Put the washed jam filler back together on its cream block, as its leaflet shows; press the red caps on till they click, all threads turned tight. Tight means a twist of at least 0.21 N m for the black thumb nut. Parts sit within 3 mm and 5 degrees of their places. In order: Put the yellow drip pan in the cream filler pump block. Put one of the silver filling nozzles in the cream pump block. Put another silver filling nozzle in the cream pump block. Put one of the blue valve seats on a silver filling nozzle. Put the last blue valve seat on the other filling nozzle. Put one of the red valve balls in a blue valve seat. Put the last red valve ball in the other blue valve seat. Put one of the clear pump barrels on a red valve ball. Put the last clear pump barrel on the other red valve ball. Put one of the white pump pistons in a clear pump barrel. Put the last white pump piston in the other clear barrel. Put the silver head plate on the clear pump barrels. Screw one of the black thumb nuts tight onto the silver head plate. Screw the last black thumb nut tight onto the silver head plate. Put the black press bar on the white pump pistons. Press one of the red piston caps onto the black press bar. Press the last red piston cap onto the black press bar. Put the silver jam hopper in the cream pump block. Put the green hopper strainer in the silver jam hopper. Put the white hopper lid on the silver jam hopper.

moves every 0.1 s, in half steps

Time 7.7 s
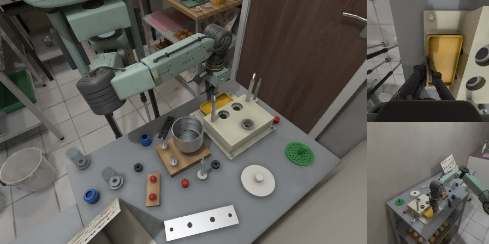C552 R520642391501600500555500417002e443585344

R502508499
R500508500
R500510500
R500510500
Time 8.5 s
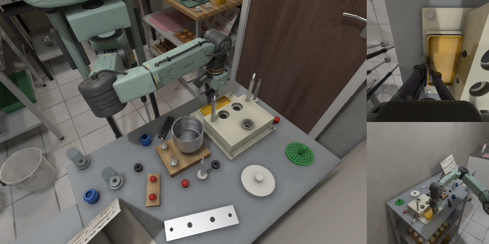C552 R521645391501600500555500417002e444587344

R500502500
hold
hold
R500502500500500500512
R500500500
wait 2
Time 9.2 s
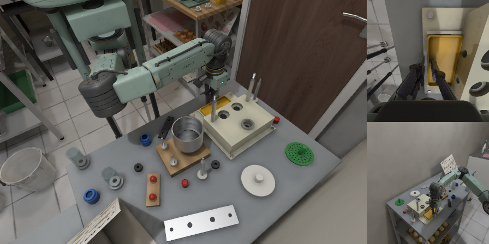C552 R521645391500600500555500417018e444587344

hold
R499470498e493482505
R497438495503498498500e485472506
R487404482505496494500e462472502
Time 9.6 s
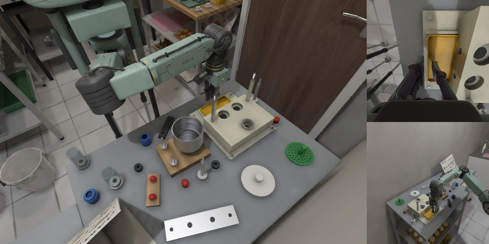C552 R520639391501600501556500417018e442584344

R476392466509494491500e443482496
R462394444513492491500e424498490
R450408427516490491504e416514486
R440426413517490490500e411530485
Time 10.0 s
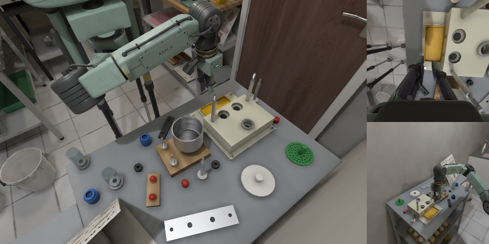C552 R513617380508599509560502420018e428583343

R432438401519490489500e407532490
R428452399519490489500e401518502
R426462396517490490500e402500514
R424470397516490488500e417504515
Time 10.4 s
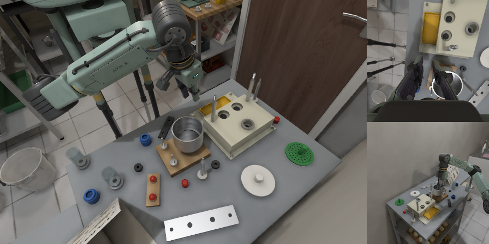C552 R498606359516596524566507426022e407587343

R423476395516490488500e427508515
R420482392518490487500e437508515
R422488394520492486500e448498517
R420494398518492484500e461512511
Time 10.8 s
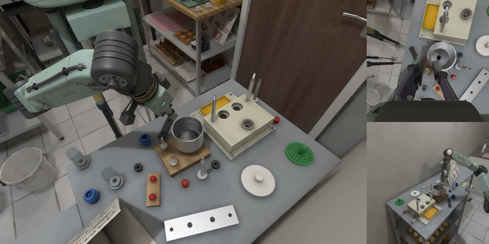C552 R482602337523590538572510432022e394588346

R417498397519492482500e471512508
R415506398521492478500e481522501
R417518404523494474500e484526502
R432550433527494466500e479558495
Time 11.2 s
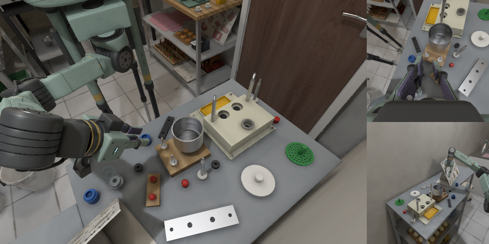C552 R466602318533580550577508437022e389593347

R455580468529496462500e469590495
R494596516525496470500e461602504
R532590558516498481500e458594513
R549576576511498487500e464580518
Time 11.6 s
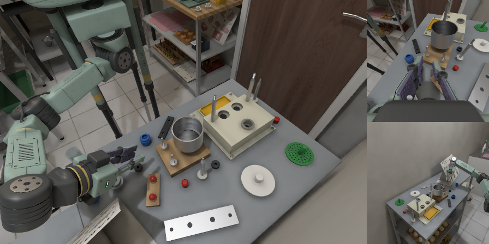C552 R461621318549558566580501440022e381612348

R545558566507498493500e478556513
R528532539
R510512515
hold
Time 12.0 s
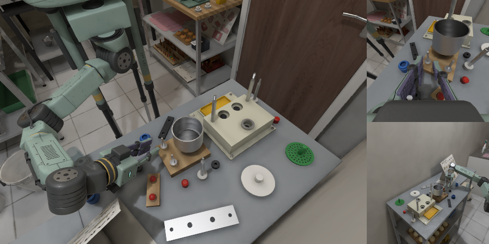C552 R467629327550554568581500441022e378620350

R500500500
hold
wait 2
Re497494502
Re494474502
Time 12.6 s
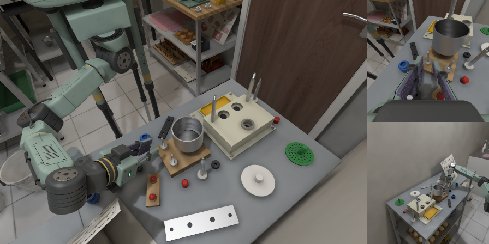C552 R467629327550554568581500441022e378619350

Re488458504
hold
hold
hold
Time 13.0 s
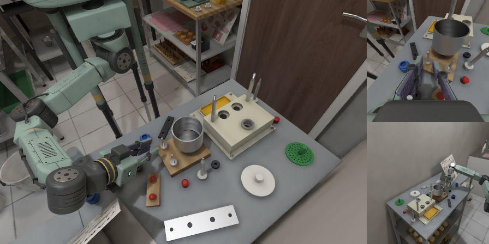C552 R467628327550554568581500441022e377614350

R514516520e492504506
R527532537e489508505
R528534539
R519522526
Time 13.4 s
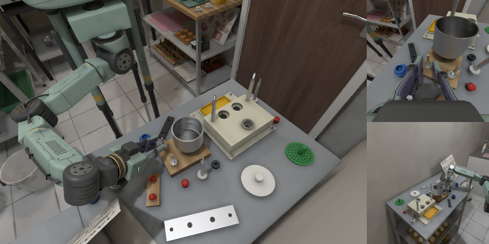C552 R471633332550554568581500441022e375616351

R509510513
hold
R500500500
R500500500500500500478
hold
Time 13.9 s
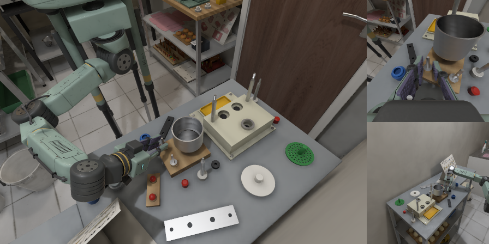C552 R473635334550554568581500441022e375617351

hold
hold
hold
hold
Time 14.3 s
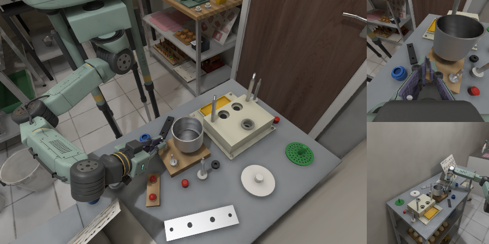C552 R473635334550554568581500441007e375617351

hold
hold
R500478500
R500456500
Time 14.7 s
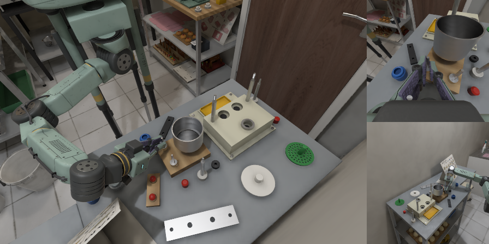C552 R473633334550554568580500441007e375616351

R500448503497498502500e508468494
R501452509493494505500e509458496
R507464534478480511500e518438494
R513476567464466518500
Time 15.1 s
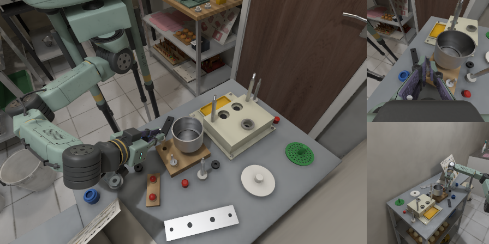C552 R473625335546558567582500443007e377608350

R525476593454458521500
R533486604450456519500e541414495
R545496608448456513500e549414497
R554502606447458508500e564420496
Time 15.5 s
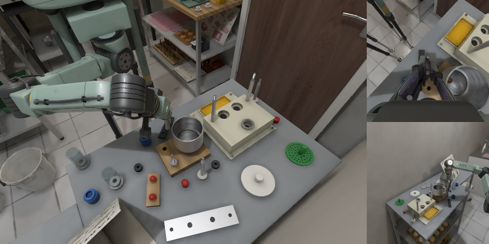C552 R480621358515586548597497475007e386590349

R563512602446458507500e589450483
R571520592448460503500e609468476
R579528583447460498500e627480475
R586534579448460496500e645486482
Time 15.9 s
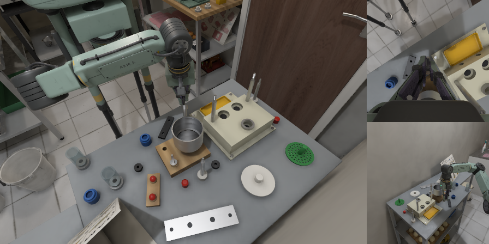C552 R495625378502599512600497508007e409581345

R589540569448462493500e649488495
R595546565446460490500e658498505
R595546557447462484500e646494521
R593546551448460478500e636508528
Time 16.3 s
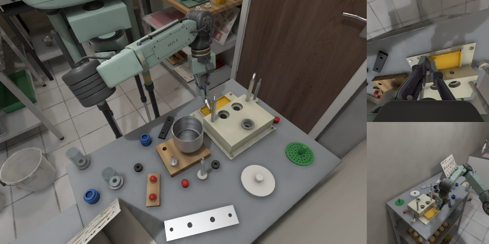C552 R514634392510596475593500536007e441579347

R574536535455464478500e600510527
R554528520463470480500
R527514507481482487500
R508504501494494495500
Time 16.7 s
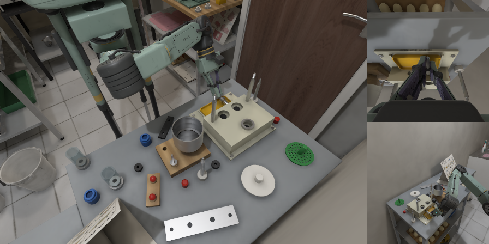C552 R526640397530584455583500555007e456579351

hold
hold
hold
hold
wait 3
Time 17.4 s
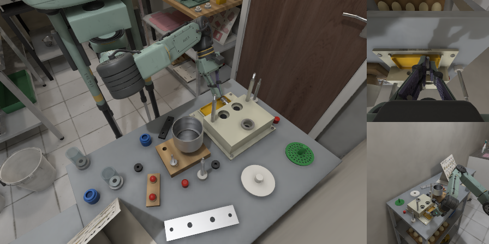C552 R526640397530584455583500555007e456579351

R503502498497500500500
R504504495496500498500
R505504494
R504500492499500498500
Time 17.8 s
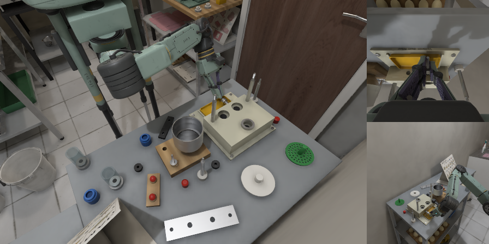C552 R527641396531583453583500555007e456579351

R506500491
R506500491
R506500491
R506500491
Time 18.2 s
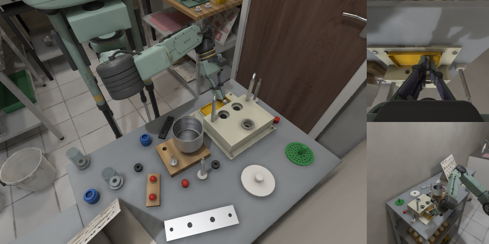C552 R528641394531583453583500555007e456580351

R506500491
R506500491
R506500491
R506500491
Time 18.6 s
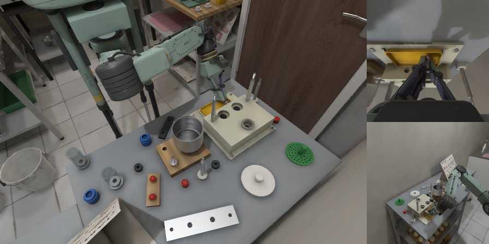C552 R530641392531583453583500555007e455580350

R506500491
R506500491
R506500491
R506500491
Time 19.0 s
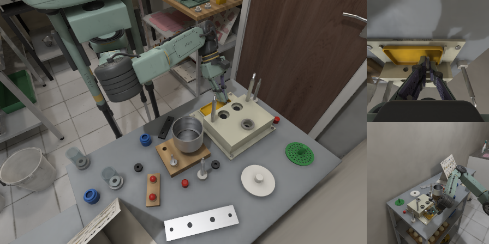C552 R531641391531583453583500555007e454581350

hold
hold
hold
R500500497499500498513
R500500500
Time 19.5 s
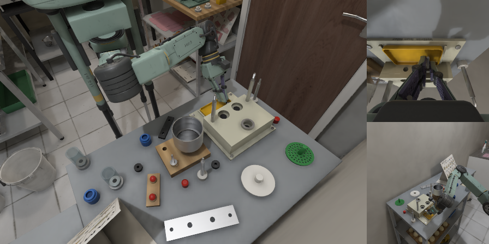C552 R531640390531583454583500555009e454581350

hold
hold
hold
hold
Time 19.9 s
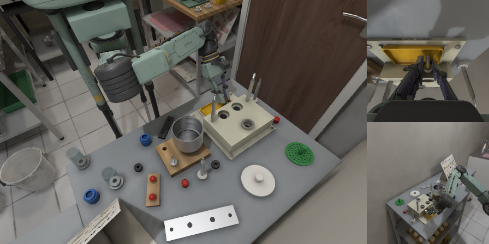C552 R531641390531583453583500555020e454581350

R493480510501502502500
R481458521502504503500e497474510
R458434520511512509500e480468507
R436420507520522518500
